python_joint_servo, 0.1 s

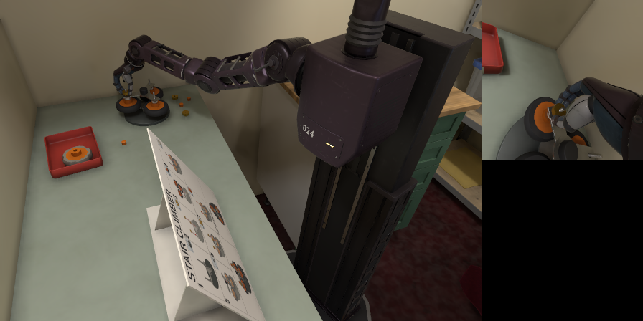R joints 8 58 52 49 25 -66 0, 268 -756 106, 0 1 -100, 44 -90 -1, 19, tips 12 24 104, 20 55 105, 6 56 105, -8 34 52, -17 33 47. Torso joints 708. Base. Camera 629 371 746, -47 -60 -65, -80 61 2
arm.servo_j([0.137, 1.008, 0.905, 0.850, 0.429, -1.144, 0.008])
arm.gripper.move(0.019)
arm.move_thumb(0.012, 0.024, 0.104)
arm.move_index(0.020, 0.055, 0.105)
arm.move_middle(0.006, 0.056, 0.105)
arm.move_ring(-0.008, 0.034, 0.052)
arm.move_little(-0.017, 0.033, 0.047)
torso.move(0.708)
base.move(0.000, 0.000, 0.000)

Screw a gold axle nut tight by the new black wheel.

arm.servo_j([0.306, 0.969, 0.773, 0.863, 0.013, -1.272, 0.615])
arm.gripper.move(0.004)
arm.move_thumb(0.013, 0.043, 0.098)
arm.move_index(0.018, 0.048, 0.102)
arm.move_middle(0.005, 0.046, 0.102)
arm.move_ring(-0.008, 0.034, 0.050)
arm.move_little(-0.018, 0.033, 0.045)
torso.move(0.707)
